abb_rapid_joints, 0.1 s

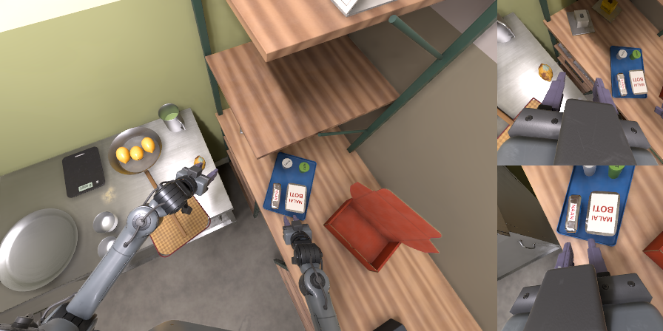R joints -30 5 -15 102 3 -34 -4, 344 -142 176, 59 16 -79, 26 -97 0, 28. L joints -17 25 -12 123 -16 -52 31, 444 194 354, 68 -18 -71, -26 -97 0, 50. Torso joints 748. Base. Camera 215 9 1055, 36 6 -93, 16 -99 0
T_ROB_R: MoveAbsJ [-29.7,4.6,-14.6,102.1,3.1,-34.1,-4.0], vmax, fine, tool0;
T_ROB_R: g_MoveTo 28.1;
T_ROB_L: MoveAbsJ [-17.5,25.1,-12.3,122.7,-16.5,-52.5,30.6], vmax, fine, tool0;
T_ROB_L: g_MoveTo 50.1;
Set_torso [747.5];
Set_base [0.0,0.0,0.0];

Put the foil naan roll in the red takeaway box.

T_ROB_R: MoveAbsJ [-29.8,4.6,-14.6,102.2,3.1,-34.2,-4.0], vmax, fine, tool0;
T_ROB_L: MoveAbsJ [-17.5,25.0,-12.2,122.8,-16.5,-52.5,30.6], vmax, fine, tool0;
Set_torso [722.2];
